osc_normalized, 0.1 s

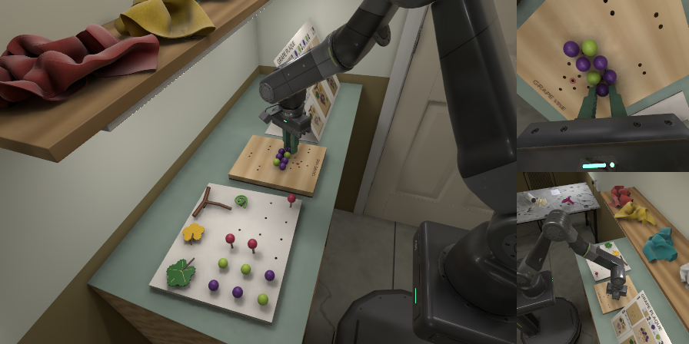R 542 -247 48, 0 0 -100, 88 -47 0, 19. Base. Camera 356 394 583, 31 -66 -69, -93 -37 -6

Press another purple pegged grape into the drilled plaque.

[-0.004, 0.003, -0.025, 0.000, 0.000, 0.000, 0.99, 0.000, 0.000, 0.000]
